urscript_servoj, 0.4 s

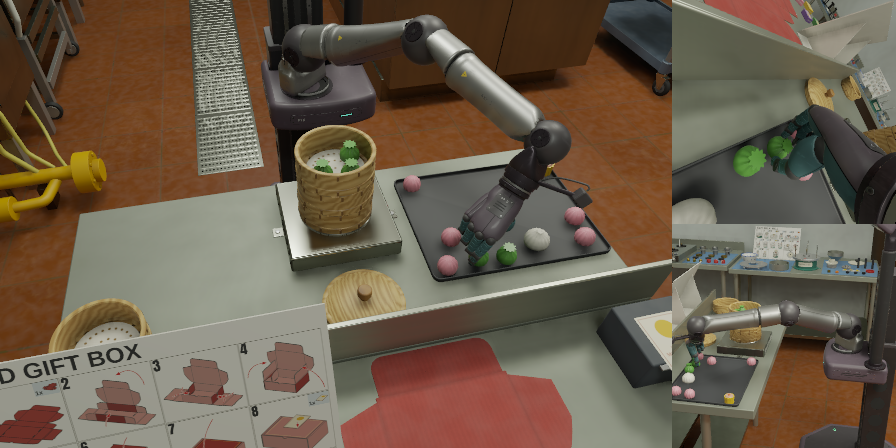R joints -41 70 -43 34 2 82 76, 693 230 27, -11 -9 -99, 58 -81 0, 19, tips 15 23 124, 14 71 126, 7 43 74, -10 40 66, -21 39 59. Torso joints 535. Base. Camera 1258 -171 775, -68 14 -72, 21 98 0
servoj([-0.7214, 1.2202, -0.7439, 0.5932, 0.0264, 1.4263, 1.3209])
rq_move(205)
set_thumb([0.015, 0.023, 0.124])
set_index([0.014, 0.071, 0.126])
set_middle([0.007, 0.043, 0.074])
set_ring([-0.010, 0.040, 0.066])
set_little([-0.021, 0.039, 0.059])
set_torso([0.535])
set_base([0.000, 0.000, 0.0000])

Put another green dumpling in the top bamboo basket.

servoj([-0.7207, 1.2088, -0.7453, 0.5907, 0.0244, 1.4368, 1.3134])
rq_move(244)
set_thumb([0.016, 0.027, 0.123])
set_index([0.015, 0.064, 0.124])
set_middle([0.007, 0.043, 0.071])
set_ring([-0.010, 0.040, 0.063])
set_little([-0.021, 0.039, 0.056])
set_base([0.000, 0.000, 0.0002])
